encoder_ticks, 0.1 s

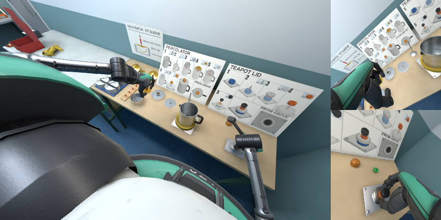R joints -2 13 -22 108 -23 -85 67, 415 -199 858, 1 1 -100, 73 -68 0, 32, tips 14 23 124, 24 70 126, 6 70 125, -9 40 58, -22 40 52. L joints 50 98 -73 134 43 -44 59, 373 327 1013, 1 0 -100, -100 0 -1, 20, tips 16 -22 107, 17 -71 107, 6 -44 74, -10 -40 66, -22 -39 60. Torso joints 385. Base. Head 31 54. Camera 70 38 1433, 49 30 -82, 51 -86 -1
2029,2198,1793,3279,1791,1076,2808,32,14,23,124,24,70,126,6,70,125,-9,40,58,-22,40,52,2619,3161,1223,3576,2540,1542,2714,20,16,-22,107,17,-71,107,6,-44,74,-10,-40,66,-22,-39,60,385,0,0,2048,2399,2665

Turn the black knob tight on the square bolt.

2007,2274,1797,3317,1896,1168,2690,33,14,22,124,24,72,126,6,70,125,-9,40,60,-21,40,54,2619,3161,1223,3578,2539,1541,2715,21,16,-22,107,16,-71,107,6,-44,75,-10,-40,66,-21,-39,59,385,0,0,2048,2399,2665
